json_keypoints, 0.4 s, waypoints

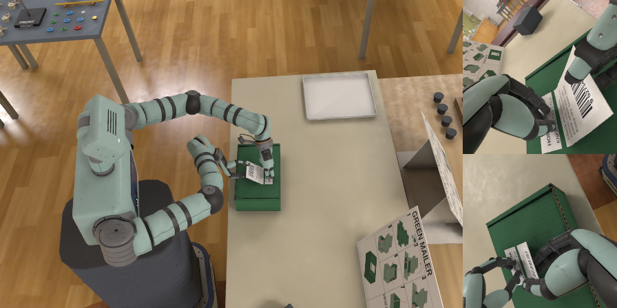R 478 117 132, 99 -4 -16, -16 -38 -91, 18, tips 12 24 104, 18 55 104, 4 54 105. L 552 102 95, 1 0 -100, -13 99 0, 8, tips 13 -29 105, 18 -51 105, 3 -50 105. Base. Camera 425 -829 1519, 0 59 -80, 98 -15 -11
{"right": {"points": [359.7, 121.8, 151.1, 481.2, 124.7, 149.8, 475.1, 110.3, 114.9], "thumb": [12.2, 23.7, 104.3], "index": [17.8, 54.9, 103.7], "middle": [3.7, 54.3, 105.5]}, "left": {"points": [551.2, 101.9, 215.4, 550.2, 116.1, 95.4, 554.0, 88.0, 95.4], "thumb": [12.9, -29.5, 104.8], "index": [17.9, -51.2, 105.3], "middle": [3.1, -49.7, 105.3]}, "base": [0.0, 0.0, 0.000]}

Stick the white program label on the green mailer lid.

{"right": {"points": [361.8, 121.8, 152.6, 483.3, 124.6, 151.2, 477.2, 110.2, 116.2], "thumb": [12.2, 23.9, 104.4], "index": [17.8, 56.3, 104.7], "middle": [3.7, 54.3, 105.4]}, "left": {"points": [551.9, 102.5, 203.2, 550.2, 117.1, 83.2, 554.2, 87.5, 83.2], "thumb": [13.0, -28.4, 103.8], "index": [18.3, -51.4, 106.2], "middle": [4.1, -50.8, 106.3]}, "base": [0.0, -0.2, 0.000]}
